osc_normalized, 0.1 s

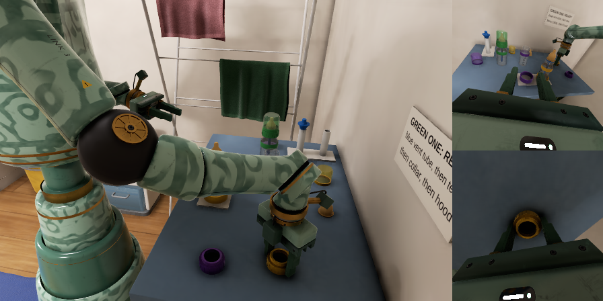R 473 -363 18, -1 1 -100, 36 -93 -1, 52. L 306 100 172, 76 -63 -16, -64 -77 0, 40. Base. Camera 258 -738 502, 22 85 -48, 97 -24 2

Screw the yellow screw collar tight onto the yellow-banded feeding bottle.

[-0.004, 0.009, 0.075, 0.000, 0.001, 0.021, 0.15, 0.007, -0.017, -0.004, -0.001, -0.001, -0.024, -0.38, 0.000, 0.000, 0.000]
